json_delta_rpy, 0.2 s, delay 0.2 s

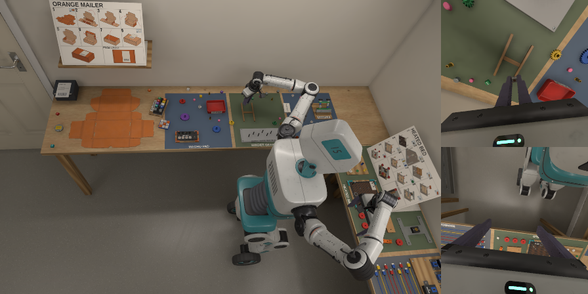R 304 -217 1064, 0 0 -100, 0 100 0, 128. L -76 630 878, -8 12 -99, -82 -58 -1, 14. Base. Camera -496 -582 2394, 13 50 -86, 99 -8 10

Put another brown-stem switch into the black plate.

{"left": {"position": {"x": -50.4, "y": -22.1, "z": 0.2}, "rotation": {"roll": 0.1, "pitch": 0.0, "yaw": 6.1}, "grip": 0.00}}
